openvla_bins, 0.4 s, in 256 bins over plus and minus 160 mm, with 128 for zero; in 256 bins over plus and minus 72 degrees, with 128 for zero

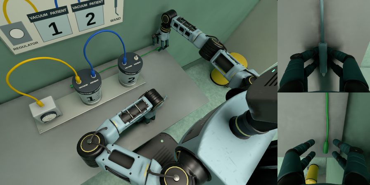R 138 -320 1081, -16 48 86, -55 -77 33, 45, tips 18 -30 131, 19 31 131, -19 31 131, -19 -31 131. L 34 129 868, -13 46 88, 54 78 -33, 12, tips 18 12 129, 19 -16 130, -19 -15 131, -19 13 130. Base. Camera 831, 13 -46 -88

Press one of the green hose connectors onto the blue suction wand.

125 134 143 127 132 132 67 128 133 128 128 122 128 128 123 128 128 133 128 128 128 128 128 128 128 0 128 128 128 128 128 128 128 128 128 128 128 128 128 128 128
